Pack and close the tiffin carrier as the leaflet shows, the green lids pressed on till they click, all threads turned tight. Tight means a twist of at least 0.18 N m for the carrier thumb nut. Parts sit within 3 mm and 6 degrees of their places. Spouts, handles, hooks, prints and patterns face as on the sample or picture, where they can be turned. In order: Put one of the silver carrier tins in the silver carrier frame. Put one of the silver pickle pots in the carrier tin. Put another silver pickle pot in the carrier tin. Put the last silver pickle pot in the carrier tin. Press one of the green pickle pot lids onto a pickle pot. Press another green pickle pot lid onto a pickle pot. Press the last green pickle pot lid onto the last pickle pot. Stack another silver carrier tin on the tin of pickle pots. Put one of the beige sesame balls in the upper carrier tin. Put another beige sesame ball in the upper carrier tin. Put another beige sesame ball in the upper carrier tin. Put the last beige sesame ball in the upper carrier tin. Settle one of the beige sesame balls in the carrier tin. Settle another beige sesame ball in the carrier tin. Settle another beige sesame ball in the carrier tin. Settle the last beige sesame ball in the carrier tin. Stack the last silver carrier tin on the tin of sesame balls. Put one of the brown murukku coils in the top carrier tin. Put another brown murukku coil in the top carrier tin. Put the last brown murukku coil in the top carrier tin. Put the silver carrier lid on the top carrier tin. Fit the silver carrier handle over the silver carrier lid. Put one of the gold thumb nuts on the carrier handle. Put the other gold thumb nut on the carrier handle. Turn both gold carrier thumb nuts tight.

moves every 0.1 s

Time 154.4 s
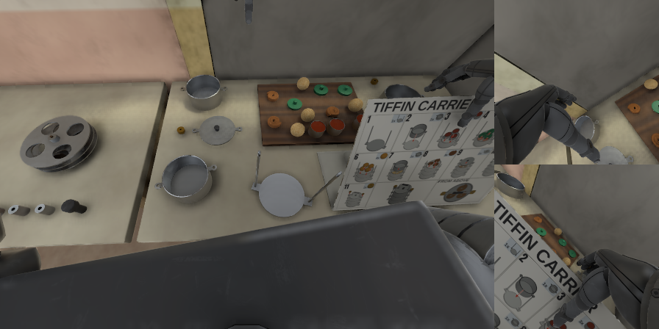C563 R602573319500600500483500599081t513489603i518589604m503590605r489590602l476588586e624563233 L498548363500600500517500401081t513510603i518411604m503410605r489410602l476412586e445502289

R499499499 L499499499
R499497499 L499497499
R499491499e500491500 L499491499e501492501
R499482499e500482500 L499482498e501483501
R499472498e500474501 L499472498e501474500
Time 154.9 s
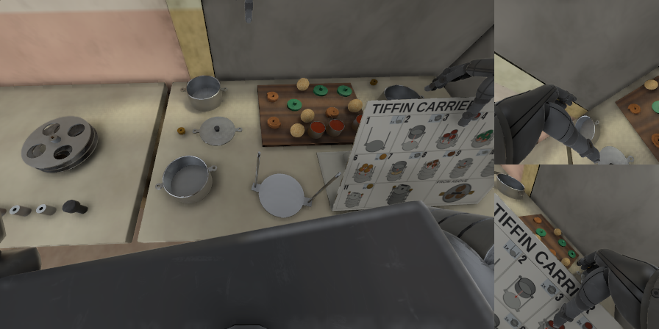C563 R602572319500600500483500599081t513489603i518589604m503590605r489590602l476588586e624563233 L498548363500600500517500401081t513510603i518411604m503410605r489410602l476412586e445502288

R499464498e501470503 L499465498e502471500
R499463498e501469503 L499464498e502470500
R499466499e501469502 L499466499e502471500
R499469499e500470501 L499469499e501471501
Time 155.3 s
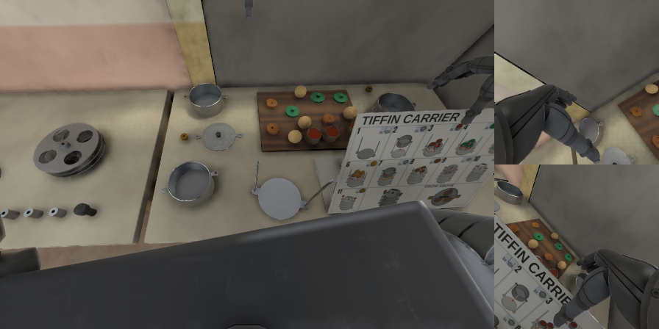C563 R602571319500600500483500599081t513489603i518589604m503590605r489590602l476588586e624562234 L498547363500600500517500401081t513510603i518411604m503410605r489410602l476412586e445502288

R499469499e500470501 L499469499e501471501
R499469499e500470500 L499470498e501470501
R499473499e500470498 L499473498e501470501
R499480498e499475497 L499480498e501475501
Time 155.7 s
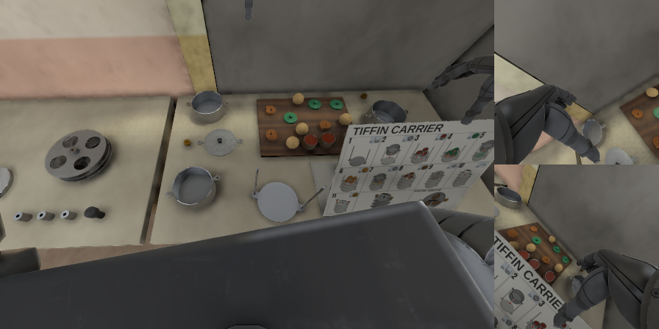C563 R602571319500600500483500599081t513489603i518589604m503590605r489590602l476588586e624562234 L498547363500600500517500401081t513510603i518411604m503410605r489410602l476412586e445502288

hold
hold
R499497499
hold
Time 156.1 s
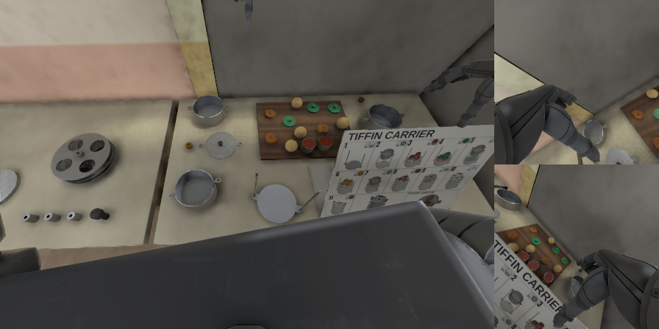C563 R602573319500600500483500599081t513489603i518589604m503590605r489590602l476588586e624563233 L498549363500600500517500401081t513510603i518411604m503410605r489410602l476412586e445502289

hold
hold
hold
Lr500501500
Li501500500r500515501l500505502
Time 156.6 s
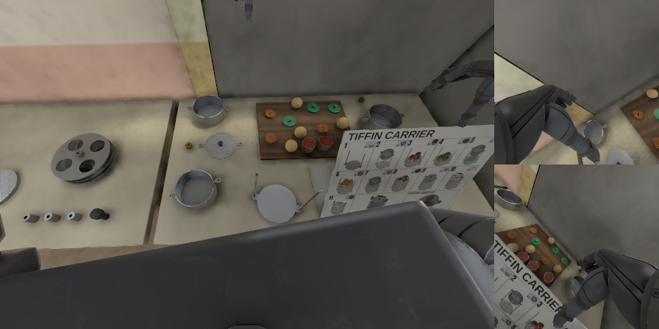C563 R602573319500600500483500599081t513489603i518589604m503590605r489590602l476588586e624563233 L498549363500600500517500401081t513510603i518411604m503410605r489411602l476412586e445502288

Li502500500m501500500r500540492l502528506
Lm502500500r502553468l506550491
Lr502540454l506549467
Lr502518465l502528461
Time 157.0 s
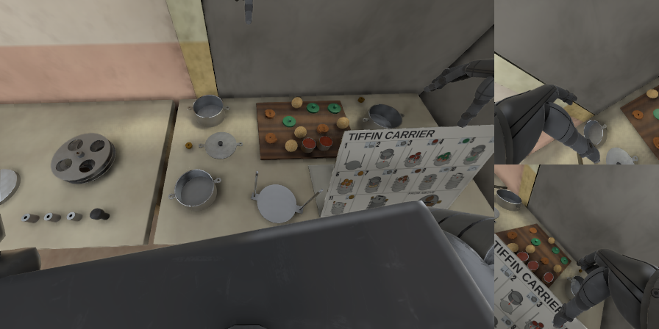C563 R602573319500600500483500599081t513489603i518589604m503590605r489590602l476588586e624563233 L498549363500600500517500401081t513510603i520411604m505410605r491466567l481467569e445502288

Ll501506472
Ll500499490
Lr500500496l501500496
B499501494
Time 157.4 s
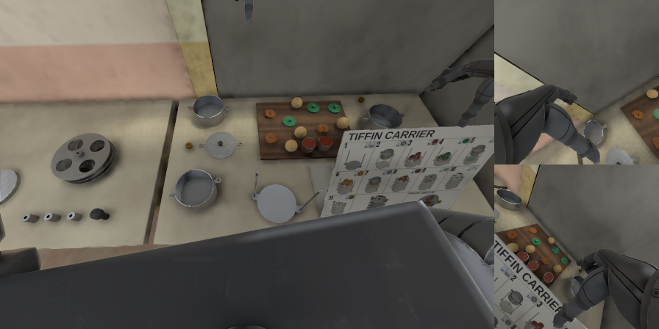C563 R602573319500600500483500599081t513489603i518589604m503590605r489590602l476588586e624563233 L498549363500600500517500401081t513511603i520411604m505410605r492467558l482467551e445502288

B498503483
B496506469
B494509457
B493512446
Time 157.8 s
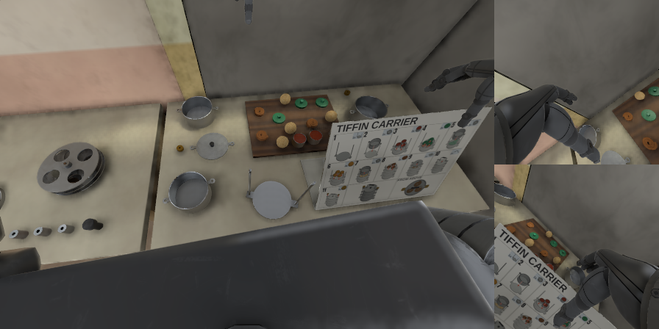C563 R602573319500600500483500599081t513489603i518589604m503590605r489590602l476588586e624563235 L498549363500600500517500401081t513511603i520411604m505410605r492467556l482468550e444502287

B492514436
B491515428
B490516423
B490516421
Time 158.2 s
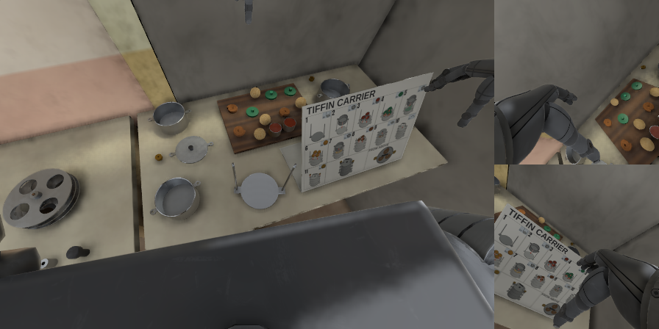C563 R602573319500600500483500599081t513489603i518589604m503590605r489590602l476588586e624563237 L498549363500600500517500401081t513511603i520411604m505410605r492467556l482468550e444502287

B490516420
B490516422
R499499499 B490516426
B491514434
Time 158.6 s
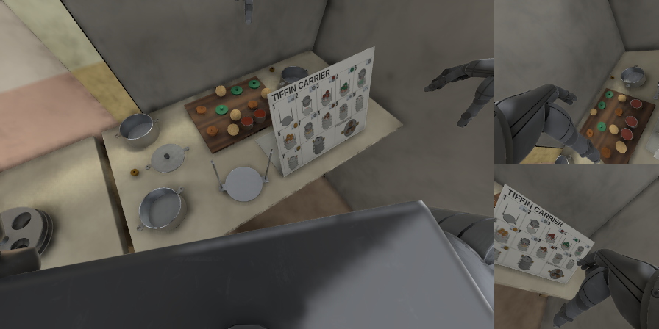C563 R602573319500600500483500599081t513489603i518589604m503590605r489590602l476588586e624563237 L498549363500600500517500401081t513511603i520411604m505410605r492467556l482468550e444502288

B493512442
B494510453
B496507465
B497504478
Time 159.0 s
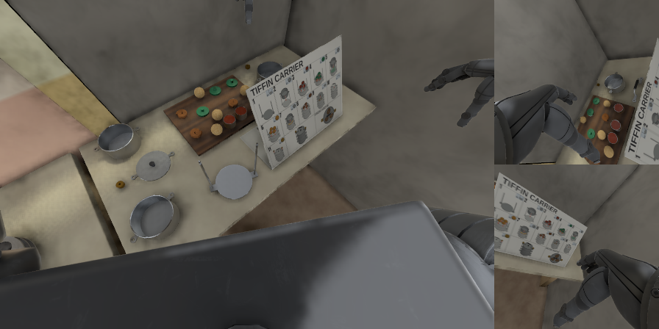C563 R602573320500600500483500599081t513489603i518589604m503590605r489590602l476588586e624563234 L498549363500600500517500401081t513511603i520411604m505410605r492467556l482468550e445502289

hold
hold
hold
hold
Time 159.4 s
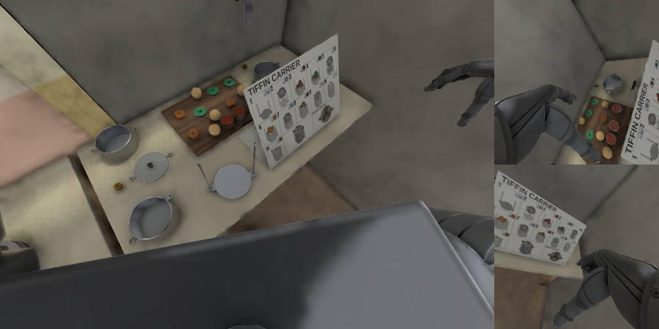C563 R602573320500600500483500599081t513489603i518589604m503590605r489590602l476588586e624563233 L498549363500600500517500401081t513511603i520411604m505410605r492467556l482468550e445502288

hold
hold
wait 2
L498500499i500501500
L490505497t500495501i500506501m500505500
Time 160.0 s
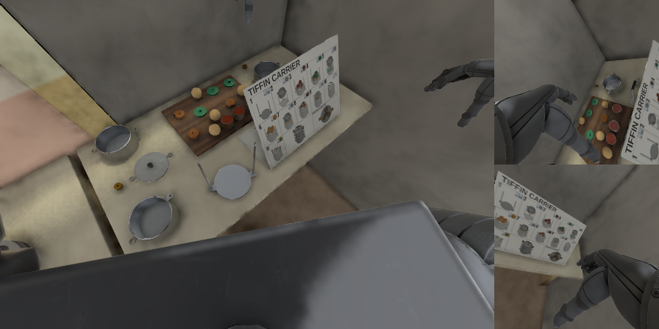C563 R602573319500600500483500599081t513489603i518589604m503590605r489590602l476588586e624563233 L498549363500600500517500401081t513511603i520411604m505410605r492467556l482468550e445502288

L481512496i500506501
L466522494m500505500
L453530492t500495501i500502500m500501500
L443537491t500489502i500505501m500504501r500499498l500499499e447511498
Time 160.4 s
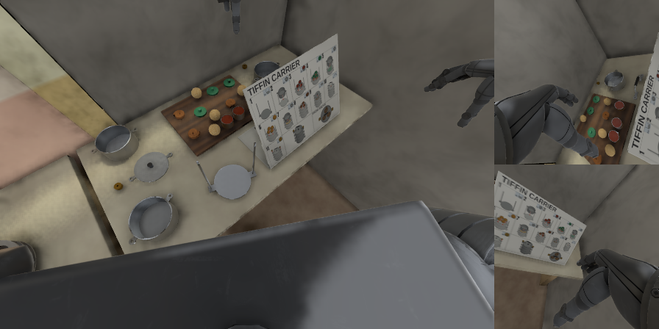C563 R602573319500600500483500599081t513489603i518589604m503590605r489590602l476588586e624563233 L490554362500600500517500401076t513505604i520417605m505416605r492467556l482468550e437502288

L437541490t500499500i501500500m500502500r500499500l500499500e443514496
L436543490i500499500e444516494
L435544489r500500501l500500501e448515490
L436544489e451516488
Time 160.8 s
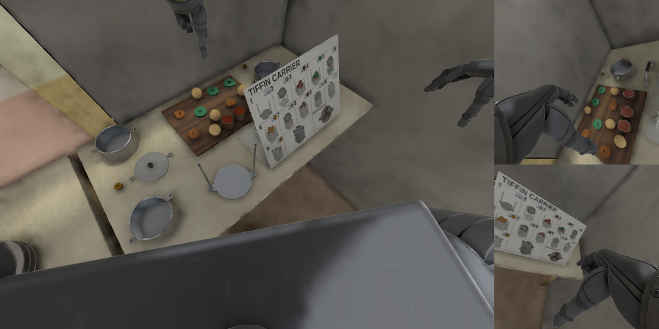C563 R602573319500600500483500599081t513489603i518589604m503590605r489590602l476588586e624563233 L472567360500600500517500401073t513503605i520418605m505418605r492466556l482467550e420506286

L435544489e449524488
L435544489e447531487
L435545489e446539486
L435545489e447542483
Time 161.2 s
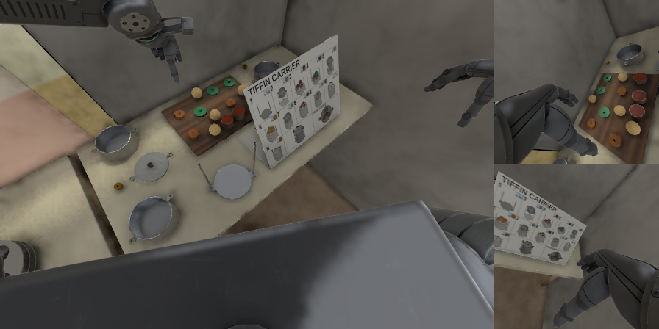C563 R602573319500600500483500599081t513489603i518589604m503590605r489590602l476588586e624563233 L452580357500600500517500401074t513504604i520418605m505418605r492466556l482467550e404514282

L435544489e450545480
L434544490e454545477
L434544490e459541474
L434544490e462544472
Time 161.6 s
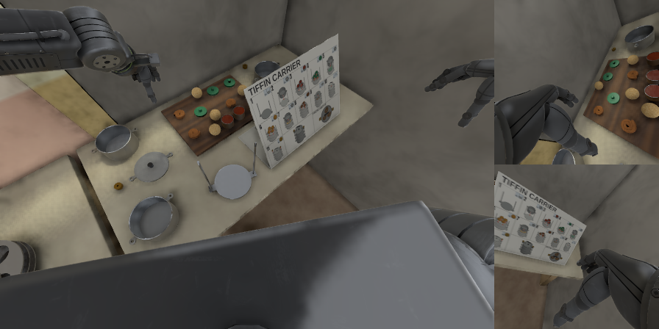C563 R603572319500600500483500599081t513489603i518589604m503590605r489590602l476588586e625563233 L433594355500600500517500401074t513504604i520418605m505418605r492466556l482467550e389527276

L434544489e468539472
L435544489e472536471
L435544490e476536471
L435544490e481534475
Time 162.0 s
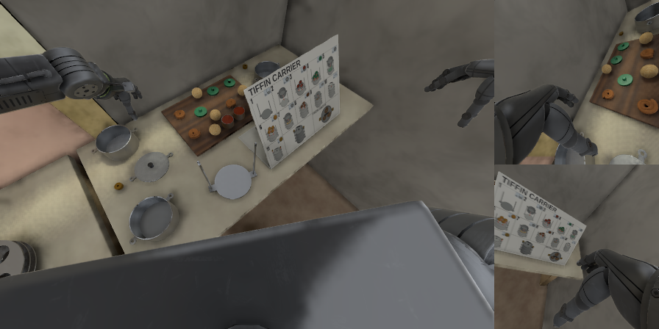C563 R603573320500600500483500599081t513489603i518589604m503590605r489590602l476588586e625563233 L413607352500600500516500401074t513504604i520418605m505418605r492466556l482467550e380539267

L434544490e485528477
L434545489e489523482
L435544489e491523484
L437543490e493523488
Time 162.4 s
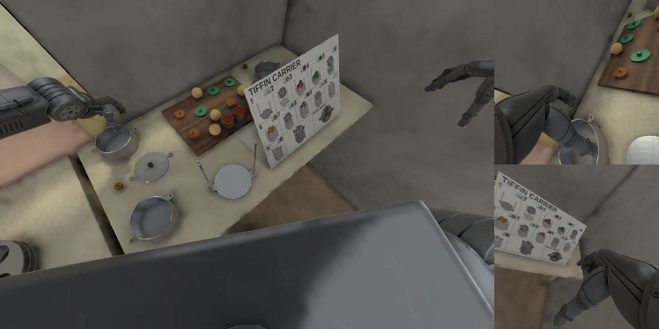C563 R603572320500600500483500599081t513489603i518589604m503590605r489590602l476588586e625563233 L394621350500600499516499401074t513504604i520418605m505418605r492466556l482467550e376547261

L441540491
L454533493
L469526494
L483517496
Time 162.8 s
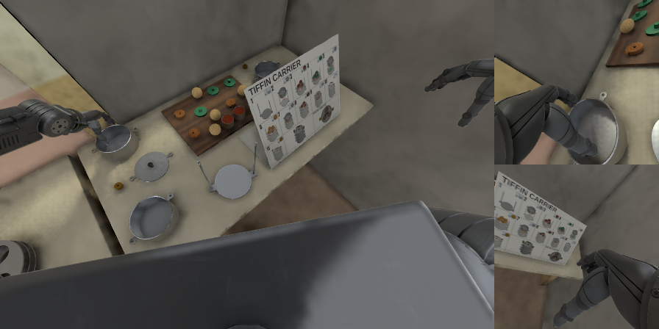C563 R603572320500600500483500599081t513489603i518589604m503590605r489590602l476588586e625563233 L378632348500600500516499401074t513504604i520418605m505418605r492466556l482467550e375553259

L492511498
L497506499
L498503499
hold
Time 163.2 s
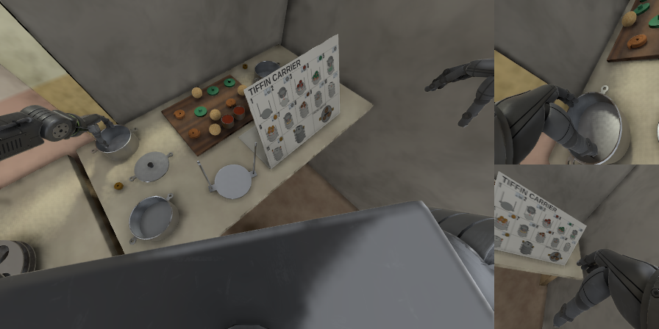C563 R603572320500600500483500599081t513489603i518589604m503590605r489590602l476588586e625563233 L376635348500600500517500401074t513504604i520418605m505418605r492466556l482467550e375554260

hold
L500500499
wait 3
L500499499
L500499498
hold
hold
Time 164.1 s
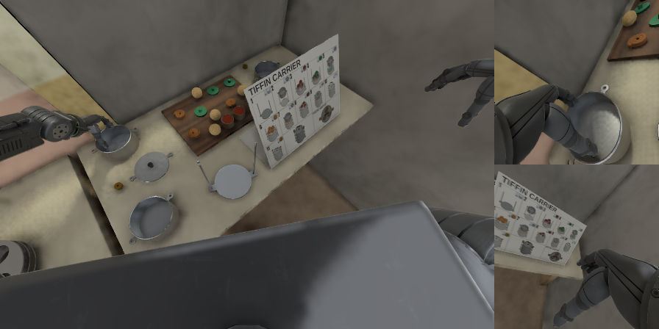C563 R603572320500600500483500599081t513489603i518589604m503590605r489590602l476588586e625563233 L376635347500600500517500401074t513504604i520418605m505418605r492466556l482467550e375554259

hold
L501507499
L502516499
L502525499
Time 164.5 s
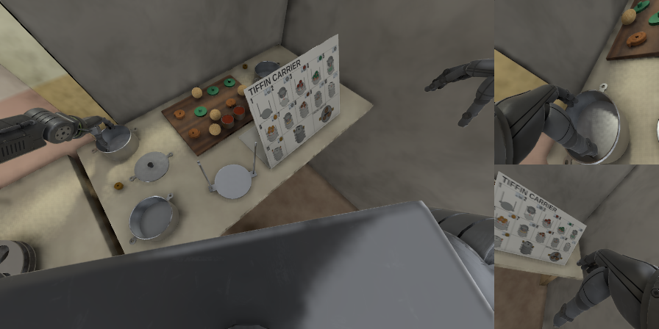C563 R603572320500600500483500599081t513489603i518589604m503590605r489590602l476588586e625563233 L376638347500600500517500401074t513504604i520418605m505418605r492466556l482467550e376555260

L501531499
L500530499
L500527499
L501518499
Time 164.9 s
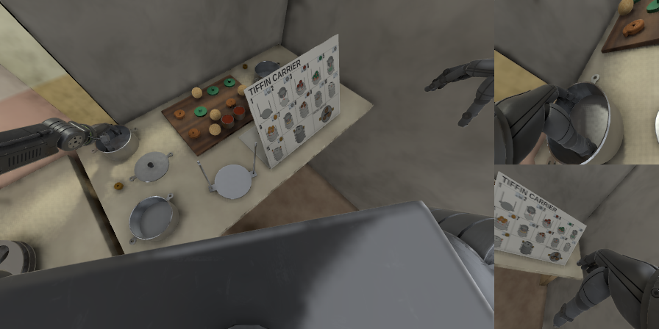C563 R603572320500600500483500599081t513489603i518589604m503590605r489590602l476588586e625563233 L376647347500600500517500401074t513504604i520418605m505418605r492466556l482467550e377559263

L500510499501500500500
hold
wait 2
L500499499
Lt499506499i498498500m498493500
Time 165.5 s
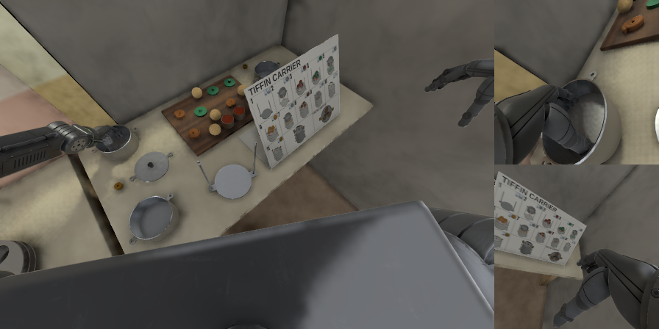C563 R603572320500600500483500599081t513489603i518589604m503590605r489590602l476588586e625563233 L376649347500600500517500401074t513504604i520418605m505418605r492466556l482467550e378561264

Lt498514495i500481493m498483497
Lt497519492
Lt498519491i501484493m500487497
Lt498517491i501490494m500485495
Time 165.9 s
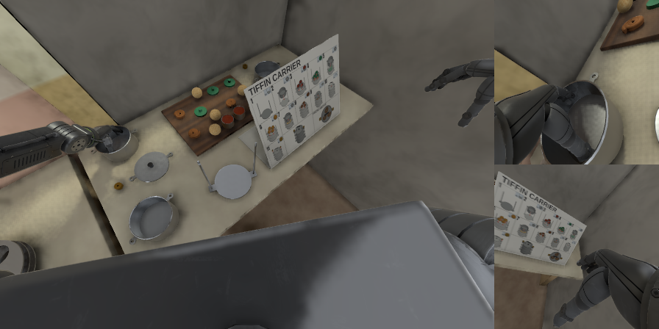C563 R603572320500600500483500599081t513489603i518589604m503590605r489590602l476588586e625563233 L376648347500600500517500401081t510510603i519404601m504408605r492466556l482467550e378561263

Lt495517491m499481493
Lt494518489i500491495m499481492
Lt494520487i500493495m498481491
Li500493495m498481490
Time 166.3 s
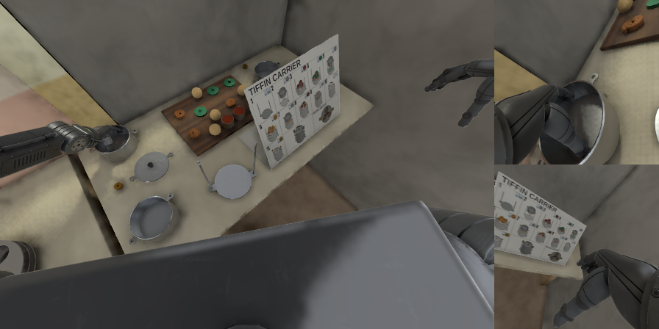C563 R603572320500600500483500599081t513489603i518589604m503590605r489590602l476588586e625563233 L376649347500600500517500401081t503507603i519402600m503402604r492466556l482467550e378561263

Lt501522488i501492494m498481490
hold
hold
L504490498
